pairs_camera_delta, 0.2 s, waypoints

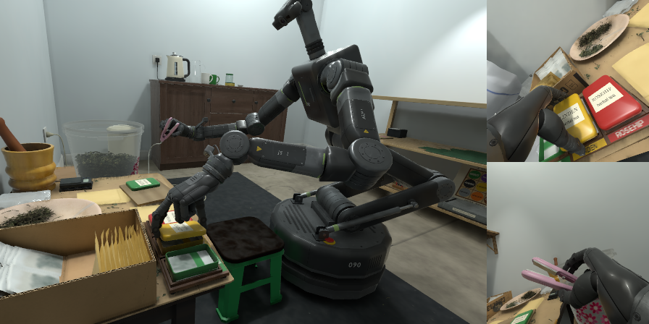R -344 -144 1189, -20 44 -88, -74 -65 -16, 35, tips 12 21 124, 24 71 125, 7 70 125, -10 41 61, -22 40 56. L -143 151 600, -14 98 16, 85 3 53, 96, tips 15 9 124, 24 -104 125, 6 -103 126, -10 -43 56, -22 -42 51. Base. Camera 379, 8 -96 -28

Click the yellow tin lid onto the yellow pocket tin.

R: position x=+0 y=+0 z=+0 grip=-15 thumb thumb_x=+1 thumb_y=+5 thumb_z=-1 index index_x=-1 index_y=-2 index_z=+0 middle middle_x=+0 middle_y=-1 middle_z=+0 ring ring_x=+0 ring_y=+0 ring_z=+0 little little_x=+0 little_y=+0 little_z=+0 | L: position x=+1 y=+4 z=-2 rotation rx=+0.9 ry=-0.1 rz=+0.4 grip=-13 thumb thumb_x=+1 thumb_y=-15 thumb_z=+3 index index_x=-1 index_y=+7 index_z=+2 middle middle_x=+0 middle_y=+8 middle_z=+1 ring ring_x=+0 ring_y=+0 ring_z=+0 little little_x=+0 little_y=+0 little_z=+0 | base forward=+0 left=+0 turn_left=+0.0
